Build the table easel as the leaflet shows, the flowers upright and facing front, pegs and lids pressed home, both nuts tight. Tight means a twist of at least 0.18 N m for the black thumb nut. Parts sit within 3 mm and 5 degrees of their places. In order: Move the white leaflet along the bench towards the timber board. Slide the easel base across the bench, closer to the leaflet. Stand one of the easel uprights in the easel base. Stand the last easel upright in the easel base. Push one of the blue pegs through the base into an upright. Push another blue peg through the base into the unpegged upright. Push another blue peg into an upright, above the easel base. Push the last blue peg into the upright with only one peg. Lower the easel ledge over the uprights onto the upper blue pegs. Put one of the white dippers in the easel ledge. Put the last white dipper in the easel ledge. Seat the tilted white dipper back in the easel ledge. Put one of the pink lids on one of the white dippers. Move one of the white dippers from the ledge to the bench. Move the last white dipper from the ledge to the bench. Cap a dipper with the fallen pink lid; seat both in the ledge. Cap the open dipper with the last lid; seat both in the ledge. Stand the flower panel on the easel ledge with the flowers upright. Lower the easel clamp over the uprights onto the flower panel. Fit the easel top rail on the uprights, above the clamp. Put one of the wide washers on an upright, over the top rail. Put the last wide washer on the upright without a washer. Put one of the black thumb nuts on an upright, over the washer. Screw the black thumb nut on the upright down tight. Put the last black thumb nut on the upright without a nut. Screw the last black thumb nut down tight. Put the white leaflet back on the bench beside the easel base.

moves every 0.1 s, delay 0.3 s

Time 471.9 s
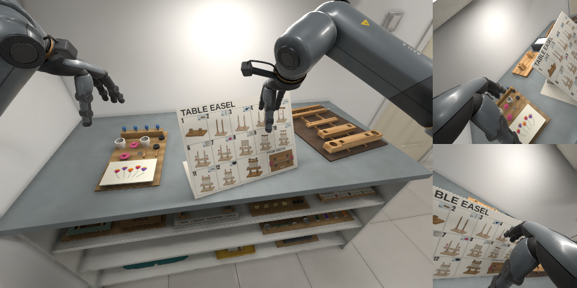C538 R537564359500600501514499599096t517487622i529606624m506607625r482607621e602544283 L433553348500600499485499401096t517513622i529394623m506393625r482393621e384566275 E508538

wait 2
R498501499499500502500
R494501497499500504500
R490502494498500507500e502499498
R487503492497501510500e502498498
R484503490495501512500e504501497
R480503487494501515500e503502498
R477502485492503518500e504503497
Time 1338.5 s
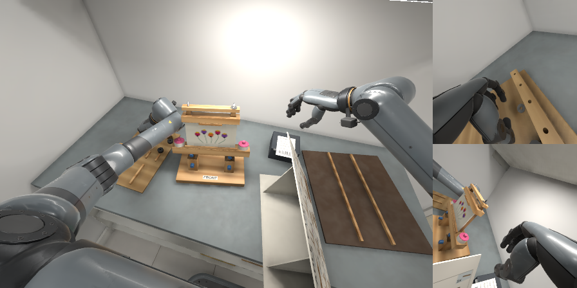C549 R567596357485597521443474578034t517522623i526572625m506573625r485572621e616580247 L429658395501600499598499479019t517478608i526429609m506456575r487460566e427595303 E517549

L498513510
L499515510
L499516509501500500500
L499515505
L499512501
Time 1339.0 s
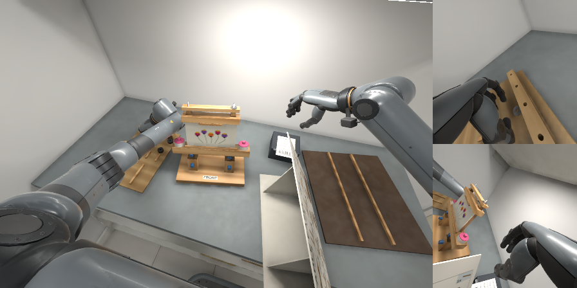C549 R567596357485597521443474578034t517522623i526572625m506573625r485572621e616580247 L429661398501600499598498479019t517478608i526429609m506456575r487460566e432594306 E517549

L500507500
L501505500
hold
hold
hold
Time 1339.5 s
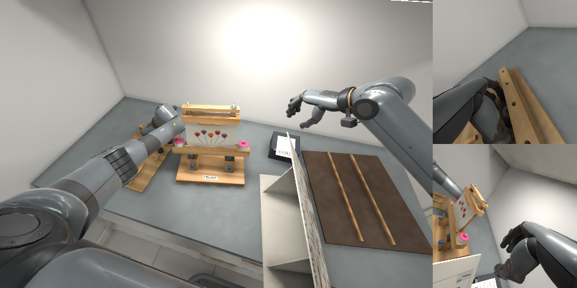C549 R567596357485597521443474578034t517522623i526572625m506573625r485572621e616580247 L428668400501600500598499479019t517478608i526429609m506456575r487460566e439593309 E517549

L499501500
Lt500497500i500502500
Lt500495500i499505500
L500501501
Li499504500
L500501500i499504500
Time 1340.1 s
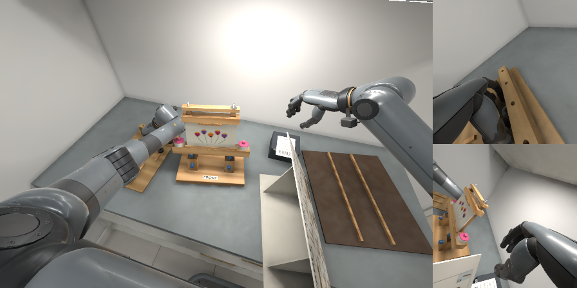C549 R567596357485597521443474578034t517522623i526572625m506573625r485572621e616580247 L428669401501600500598499479018t517477608i526430609m506456575r487460566e440593309 E517549

Lt501498500i500504500
Lt500498500i499504500
Lt500497500i499504500
Lt500497500i499504500
Lt500496500i499504500
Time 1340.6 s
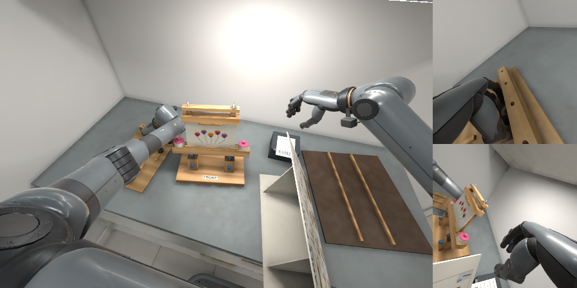C549 R567596357485597521443474578034t517522623i526572625m506573625r485572621e616580247 L428669401501600500598499479010t517473607i525436608m506456575r487460566e440593309 E517549

Lt500499500i500500501
Li500502499m500500499
Lt501497499i500503498m500500497r500500497
hold
Lt501496499i500504499m500500497r500500497
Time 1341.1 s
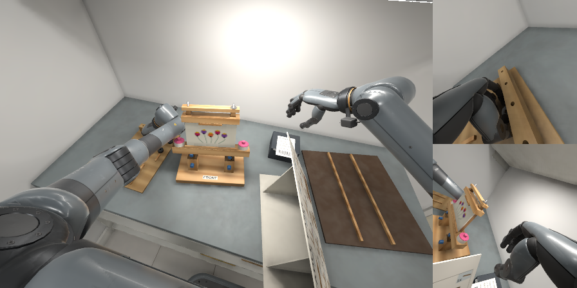C549 R567596357485597521443474578034t517522623i526572625m506573625r485572621e616580248 L428669401501600500598499479007t517471608i525439609m506456575r487460566e440593309 E517549

Lm500500497r500500497
hold
Li500504498m500500497r500500497
L500500500
L500497499m500500497r500499498
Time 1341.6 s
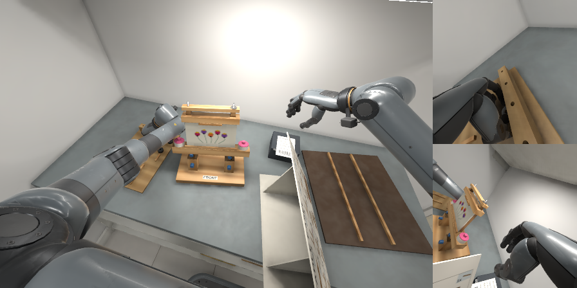C549 R567596357485597521443474578034t517522623i526572625m506573625r485572621e616580248 L428669401501600500598499479007t517471608i525440609m506456570r487459562e440593309 E517549

L499490499500501500500
L499483498500503499500
L499476495499508498500m500499498r500499499
L498470491499512497500e458500483
L499466488499517495500
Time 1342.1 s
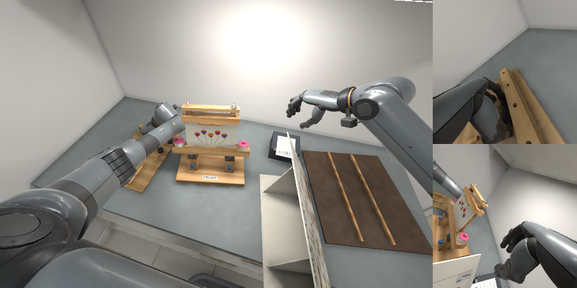C549 R567596357485597521443474578034t517522623i526572625m506573625r485572621e616580247 L428666400502600500597498477007t517471608i525440609m506456566r487459559e438593308 E517549

L502463485498521494500
L507460484498523494500
L512458484499524495500
L518456485499524496500
L522455486499524497500e478483492
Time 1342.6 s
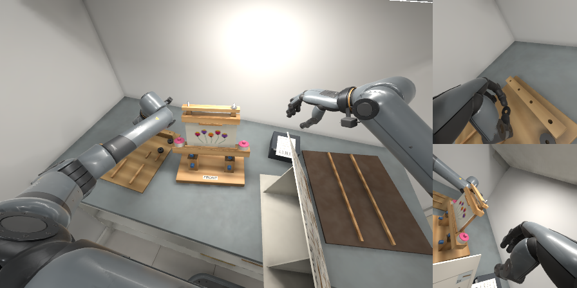C549 R567596357485597521443474578034t517522623i526572625m506573625r485572621e617580247 L429648394509600497586491450007t517471608i525440609m506455565r487458558e417593299 E517549

L525454487499524498500
L527452488499524499500
L528451489499524500500
L529450489499524500500
L530450490499524500500
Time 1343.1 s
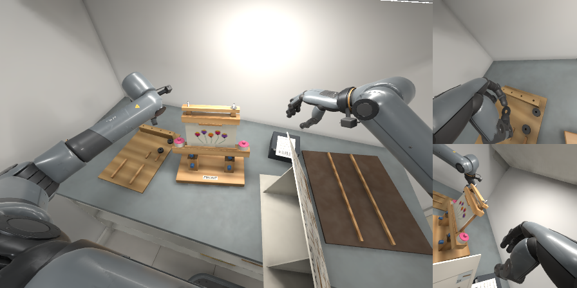C549 R567596357485597521443474578034t517522623i526572625m506573625r485572621e616580247 L440624386511599491555487417007t517471608i525440609m506455565r487458558e402586291 E517549

L531452490499524500500
L532457489499524500500
L535464488499524500500e506486514
L538473487498524499500
L540482487497523499500
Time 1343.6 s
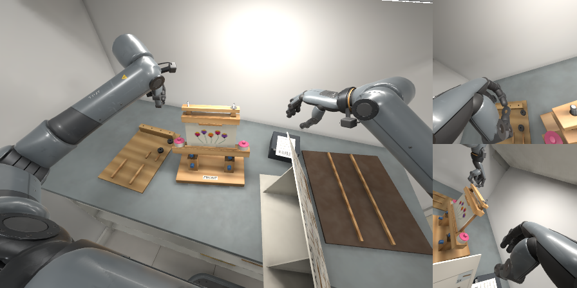C549 R567596357485597521443474578034t517522623i526572625m506573625r485572621e616580247 L455597379504599487513486402007t517471608i525440609m506455565r487458558e400578295 E517549

L537492488497519499500
L529500490498514499500
L518503493498508499500
L508503496499503499500
L502502499500501499500
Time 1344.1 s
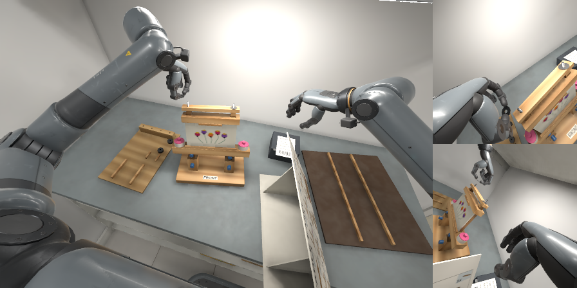C549 R567596357485597521443474578034t517522623i526572625m506573625r485572621e616580247 L475587372499598482472483405007t517471608i525440609m506455565r487458558e406574303 E517549

hold
L500500500
hold
hold
L500500499499499498500
L500501499498499496500
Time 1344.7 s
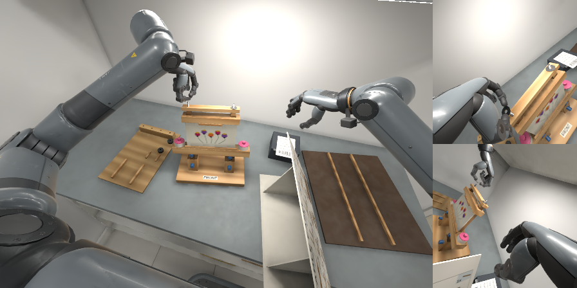C549 R567596357485597521443474578034t517522623i526572625m506573625r485572621e616580247 L479588371499598481467482407007t517471608i525440609m506455565r487458558e408575304 E517549

L500503499499499496500
L500504499
L500503499500500499500
hold
hold
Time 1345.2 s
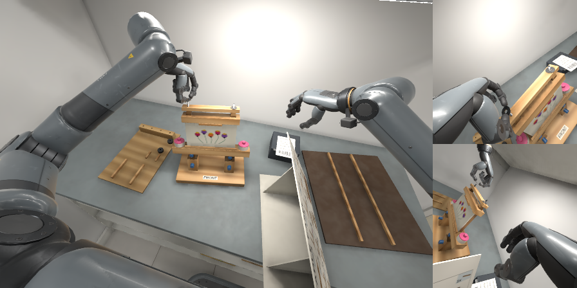C549 R567596357485597521443474578034t517522623i526572625m506573625r485572621e616580247 L479589370503598480468482407007t517471608i525440609m506455565r487458558e407576303 E517549

hold
L500500500500500501500
L500500500500500502500
L500500499500501502500
L500501499
L500503499500500501500
